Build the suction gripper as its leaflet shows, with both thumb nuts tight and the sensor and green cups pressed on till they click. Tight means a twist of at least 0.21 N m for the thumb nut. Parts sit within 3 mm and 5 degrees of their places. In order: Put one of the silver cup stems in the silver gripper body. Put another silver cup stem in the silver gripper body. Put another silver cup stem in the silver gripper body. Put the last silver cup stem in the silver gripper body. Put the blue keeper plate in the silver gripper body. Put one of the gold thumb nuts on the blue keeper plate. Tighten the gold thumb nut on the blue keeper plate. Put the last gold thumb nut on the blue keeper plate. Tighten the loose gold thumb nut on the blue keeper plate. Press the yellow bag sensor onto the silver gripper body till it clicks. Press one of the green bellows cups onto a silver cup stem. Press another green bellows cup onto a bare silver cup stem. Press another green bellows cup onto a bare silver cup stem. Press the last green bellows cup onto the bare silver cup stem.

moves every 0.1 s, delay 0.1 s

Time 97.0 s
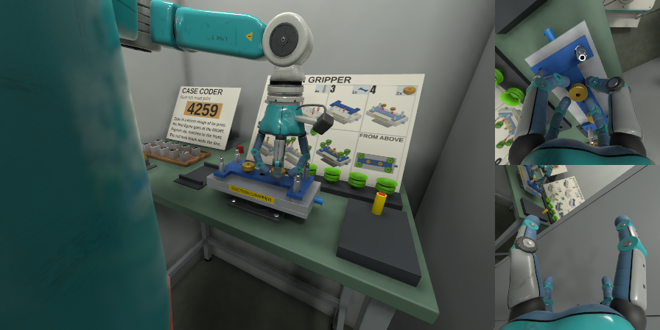C523 R608487217486516598596480517126t500427623i572500623m500572623r428500623e578534136 L517540338500600500498500400036t500525623i524500623m500476623r476500623e448475359 E559523

L499499500500446500500
L500498500501446500500
L500498499501447500500e502498500
L500498499500446500500
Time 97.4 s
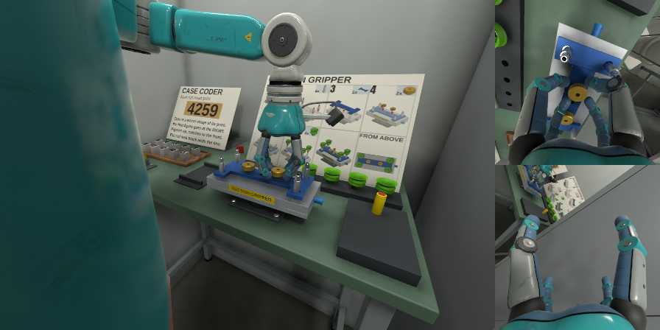C523 R608487217486516598596480517126t500427623i572500623m500572623r428500623e578534136 L517540338500600500572500430036t500525623i524500623m500476623r476500623e448476359 E559523

L499498500500446500500
L499499500501446501500
L499498500501446500500
L500498500500446500500
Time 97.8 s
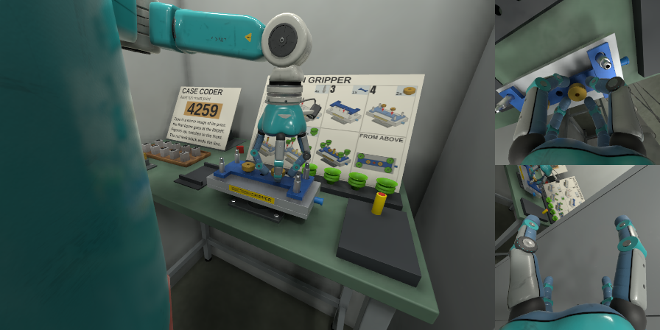C523 R608488217486516598596480517126t500427623i572500623m500572623r428500623e578534136 L517541338500600500600500494036t500525623i524500623m500476623r476500623e448476359 E559523

L499498499500446500500
L499499499501445500500
L500499500501446501500
L500498500500446501500e502500500
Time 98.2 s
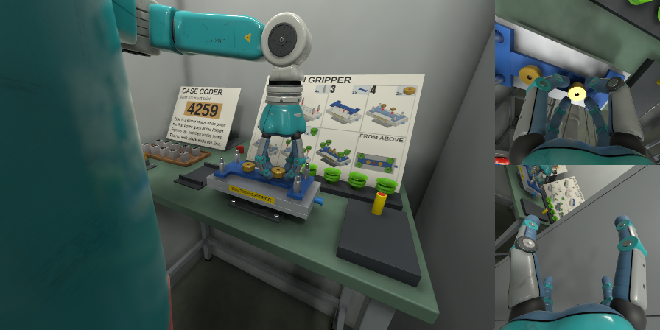C523 R608488217486516598596480517126t500427623i572500623m500572623r428500623e578534136 L517541338500600500565499576036t500525623i524500623m500476623r476500623e448477358 E559523

L500498499500446500500
L499498499501446500500t500495500i496500500m500503500r504500500
L499499499500446500500i495500500m500504500r505500500
L500498500500446500500t500495500i495500500r505500500
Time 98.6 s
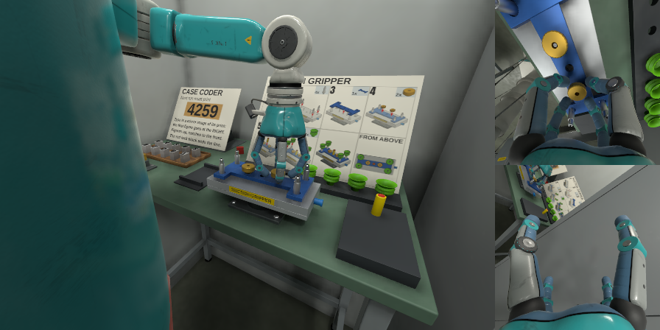C523 R608488217486516598596480517126t500427623i572500623m500572623r428500623e577534136 L517541338500600500489500599032t500522623i523500623m500477623r477500623e447478358 E559523

L500498500500446500500t500495500i495500500m500504500r505500500e501499500
L499498500501453501500t500499500i495500500m500504500r505500500
L499498499500492500500i499500500m500504501r505500500
L500498499500532499500m500504500r501500499
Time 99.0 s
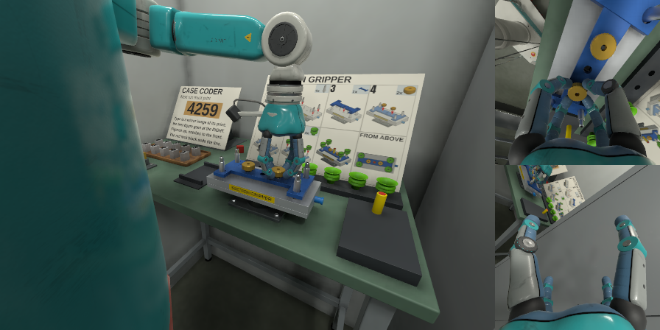C523 R608487217486516598596480517126t500427623i572500623m500572623r428500623e578534136 L516540338500600500429500570025t500519624i519500624m500481623r482500624e447477358 E559523

L500498500500550500500t500493497i492500496m500506497r507500496
L499498500500554500500t500488495i484500493m500512493r514500493
L499498500499554500500i484500493m500513493r515500493
L500498500499554500500
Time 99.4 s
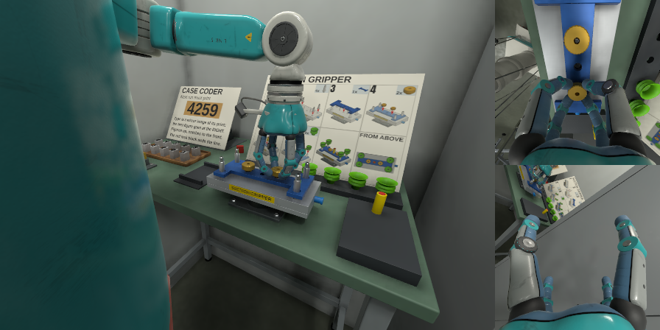C523 R608487217486516598596480517126t500427623i572500623m500572623r428500623e578534136 L516540338500600500494500600022t500518623i518500623m500483623r483500623e447477358 E559523

L500498500500554500500m500513493
L500498500500554499500t500490495i484500492e501495500
L500498500500554499500m500514493r515500493
L500498500499555499500t500489495i482500491m500515492r516500492
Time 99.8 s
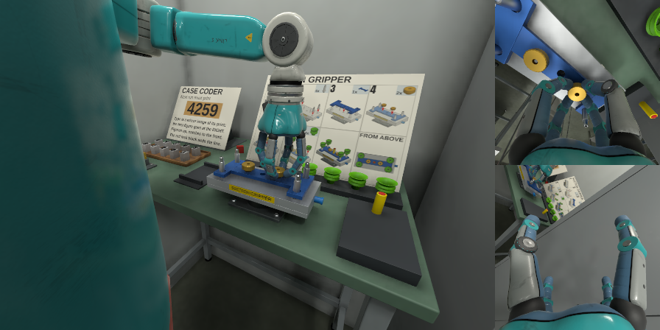C523 R608487217486516598596480517126t500427623i572500623m500572623r428500623e578534136 L517541338500600500568500573021t500517623i518500623m500483623r483500623e448476359 E559523

L500498500499555500500t500488494i481499490m500517491r518499491
L500497500500554500500t500487493i479499489m500518490r519499490
L500497500500554499500i480499489
L500497500499554499500i480499489r519499489
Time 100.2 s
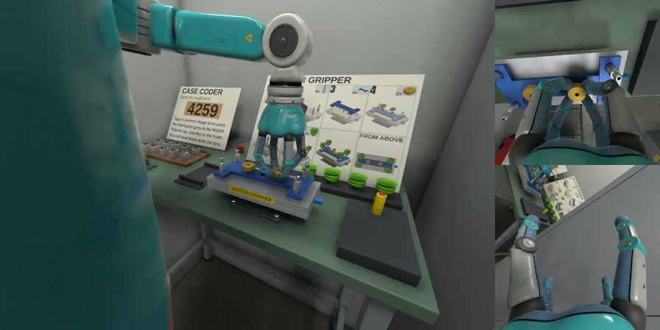C523 R608488217486516598596480517126t500427623i572500623m500572623r428500623e578534136 L517541338500600500600500499021t500517623i518500623m500483623r484500623e448476358 E559523

L500497500499554500500i480499489r519499489
L500497500500554500500
L500497500500554499500e501495500
L500497500499555499500i480499489r519499489
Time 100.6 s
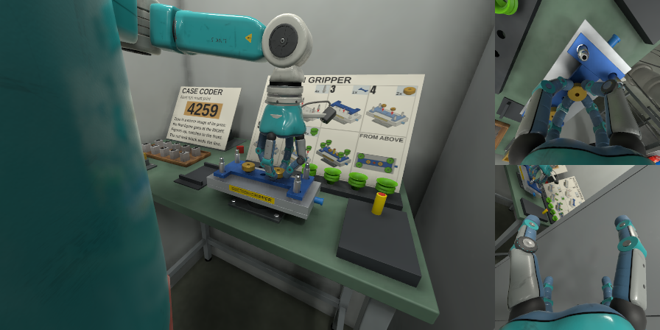C523 R608488217486516598596480517126t500427623i572500623m500572623r428500623e578534136 L516541338500600500568500427021t500517623i517500623m500483622r483500623e448475358 E559523

L501497500499554500500i480499489r519499489
L501497500500554500500i480499489r519499489
L501497500500554499500i480498490r519498490
L501497500499554499500i480498490r519498490
